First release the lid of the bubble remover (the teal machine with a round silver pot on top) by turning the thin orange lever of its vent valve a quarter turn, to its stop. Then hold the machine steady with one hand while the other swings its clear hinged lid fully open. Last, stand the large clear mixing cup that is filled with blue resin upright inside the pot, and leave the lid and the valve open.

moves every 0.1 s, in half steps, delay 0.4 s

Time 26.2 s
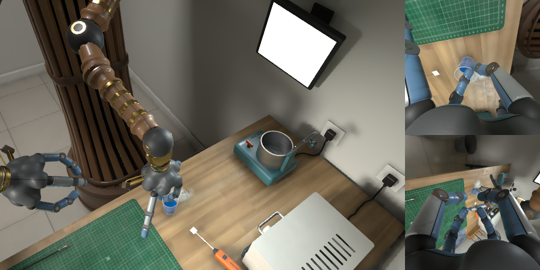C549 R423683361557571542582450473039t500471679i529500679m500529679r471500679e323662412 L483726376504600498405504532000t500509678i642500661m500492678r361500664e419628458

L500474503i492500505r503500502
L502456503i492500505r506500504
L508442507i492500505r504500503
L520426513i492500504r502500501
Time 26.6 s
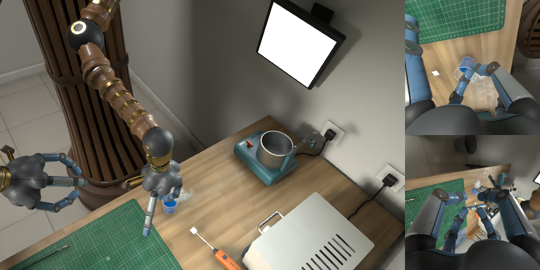C549 R423683361557571542582450473039t500471679i529500679m500529679r471500679e323662412 L483726376504600498405504532000t500508678i633500668m500492678r369500670e419627458

L537420522e501464484
L559430530e513466480
L577444537i496500502m500527481r502500501
L586456542
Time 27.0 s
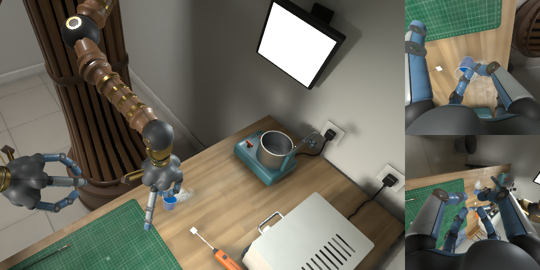C549 R423683361557571542582450473039t500471679i529500679m500529679r471500679e323662412 L484715377504600498405504532000t500508678i623500674m500492678r373500673e416622457

L587462544
L585466545i499500500r503500501e544486479
L585464545
L587462544r503500501
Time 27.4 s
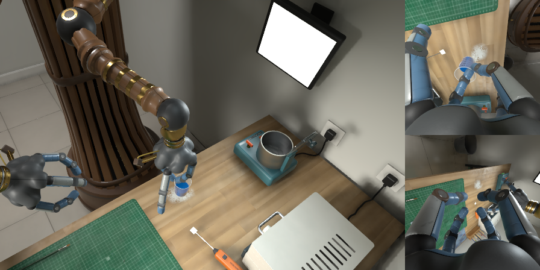C549 R423683361557571542582450473039t500471679i529500679m500529679r471500679e323662411 L495703382504600498405504532000t500508678i618500676m500492678r374500673e417618454

L587464544r504500502
L587464544r505500502e558486480
L587466544e561482481
L587466544e565486483
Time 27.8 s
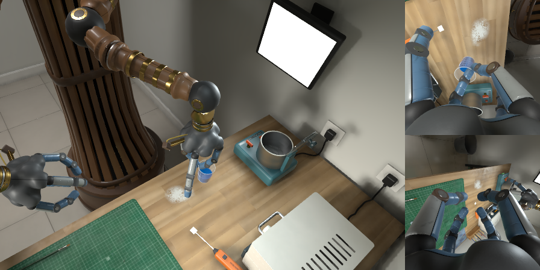C549 R423683361557571542582450473039t500471679i529500679m500529679r471500679e323662412 L517694393503600498405504532000t500508678i615500677m500492678r378500674e428615450

L587468544e567490486
L588474545e571492488
L590482547e574494491
L591490546e579498494
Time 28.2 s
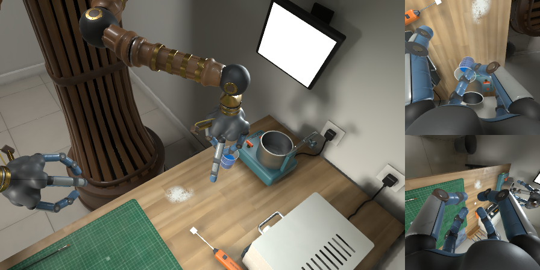C549 R424683361557571542582450473039t500471679i529500679m500529679r471500679e323662412 L536687402503600498405504532000t500508678i616500677m500492678r383500677e440612446

L591496546e582500498
L592506547e582504502
L588510545e580506506
L577512541e575506508
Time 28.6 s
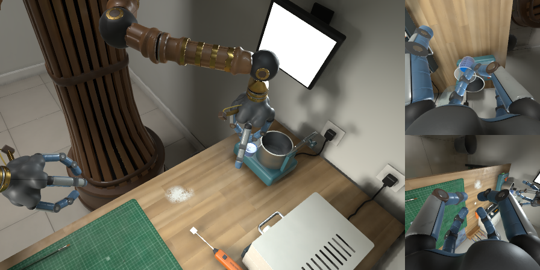C549 R423683361557571542582450473039t500471679i529500679m500529679r471500679e323662412 L555682412503600498405504532000t500508678i616500677m500492678r384500677e456610444

L565510535
L547506525
L531502517
L515500509
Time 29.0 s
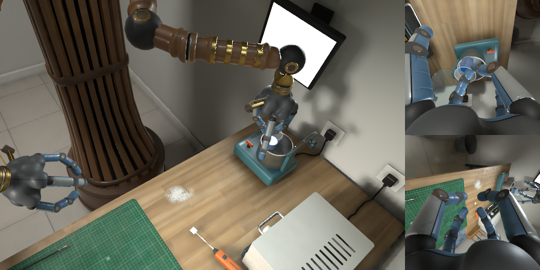C549 R424683361557571542582450473039t500471679i529500679m500529679r471500679e323662412 L575684421503600499405503532000t500508678i616500677m500492678r384500677e472610445

hold
hold
hold
hold
